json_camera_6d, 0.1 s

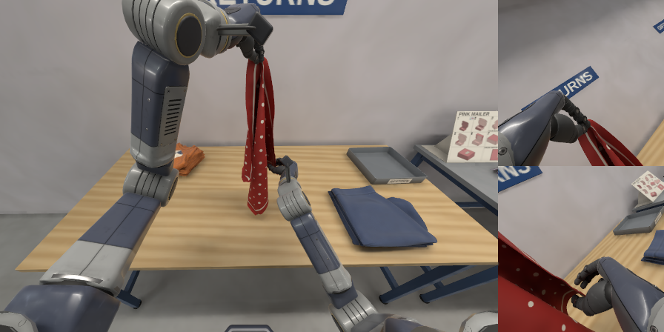R 94 -6 632, -53 -23 81, 82 -37 43, 18, tips 16 30 125, 24 63 126, 6 64 125, -10 40 66, -22 39 60. L 20 -255 384, 34 8 94, -30 95 2, 0, tips 13 -41 124, 23 -43 123, 9 -53 126, -10 -43 56, -22 -42 51. Base. Head 0 40. Camera 1465, 0 -76 -65
{"right": {"position": [0.094, -0.006, 0.632], "rotation": [-0.200, -0.899, -0.389, 0.821, -0.370, 0.434], "gripper": 0.018, "thumb": [0.016, 0.030, 0.125], "index": [0.024, 0.063, 0.126], "middle": [0.006, 0.064, 0.125], "ring": [-0.010, 0.040, 0.066], "little": [-0.022, 0.039, 0.060]}, "left": {"position": [0.020, -0.255, 0.384], "rotation": [0.892, 0.290, -0.347, -0.301, 0.953, 0.023], "gripper": 0.000, "thumb": [0.013, -0.041, 0.124], "index": [0.023, -0.043, 0.123], "middle": [0.009, -0.053, 0.126], "ring": [-0.010, -0.043, 0.056], "little": [-0.022, -0.042, 0.051]}, "base": [0.000, 0.000, 0.000], "head": [-0.001, 0.701]}

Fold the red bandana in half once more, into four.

{"right": {"position": [0.094, -0.004, 0.629], "rotation": [-0.199, -0.899, -0.389, 0.821, -0.370, 0.434], "gripper": 0.010, "thumb": [0.015, 0.034, 0.125], "index": [0.024, 0.056, 0.126], "middle": [0.006, 0.059, 0.125], "ring": [-0.010, 0.040, 0.066], "little": [-0.020, 0.039, 0.059]}, "left": {"position": [0.020, -0.255, 0.384], "rotation": [0.892, 0.290, -0.347, -0.301, 0.953, 0.023], "gripper": 0.000, "thumb": [0.017, -0.062, 0.116], "index": [0.020, -0.038, 0.121], "middle": [0.006, -0.041, 0.120], "ring": [-0.010, -0.043, 0.056], "little": [-0.022, -0.042, 0.050]}, "base": [0.000, 0.000, 0.000], "head": [-0.001, 0.701]}
